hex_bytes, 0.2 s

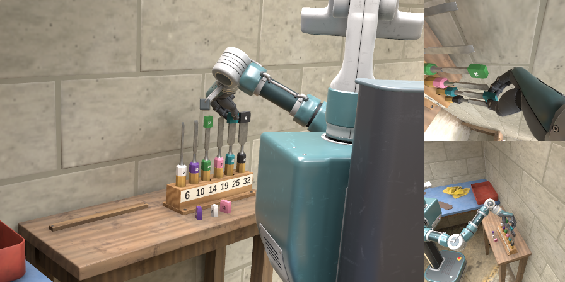R 65 274 1439, 48 72 51, -68 -7 73, 8, tips 15 34 124, 23 57 126, 6 58 125, -10 43 56, -22 42 51. Base. Camera 502, 1 24 97, 100 -5 0

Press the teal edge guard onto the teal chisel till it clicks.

8147FA81F7F68027F6E567FA7D380680783880A801830809800800800800800800800800800
